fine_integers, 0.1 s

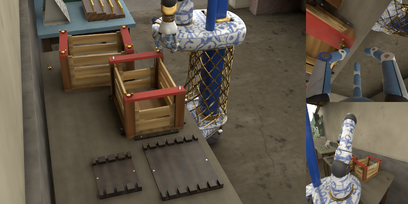R 248 364 1008, 1 -1 -100, -100 -7 -1, 41, tips 0 -28 146, 25 15 147, -25 15 147. Base. Camera 766 2002 1953, -21 -78 -59, -96 26 0
24760,36442,100808,22953,-21429,154,4138,0,-2816,14638,2482,1457,14693,-2511,1473,14663,0,0,0

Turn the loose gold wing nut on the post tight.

26477,37446,100782,23168,-21239,123,4125,0,-2761,14654,2478,1446,14698,-2436,1414,14658,-6,23,6
